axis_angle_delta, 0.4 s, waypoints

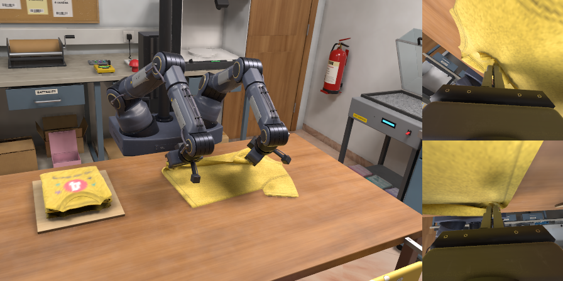R 437 -128 30, -74 -7 -67, 9 -100 0, 3. L 490 154 34, -68 13 -72, 34 -82 -46, 3. Base. Camera 1524 -568 672, -80 43 -42, 44 90 7

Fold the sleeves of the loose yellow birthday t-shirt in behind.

right position: 0.1 0.0 0.0; gripper: 0.0
left position: 0.4 0.0 -0.1; rotation: -0.19 0.65 -0.73 0.4; gripper: 0.0
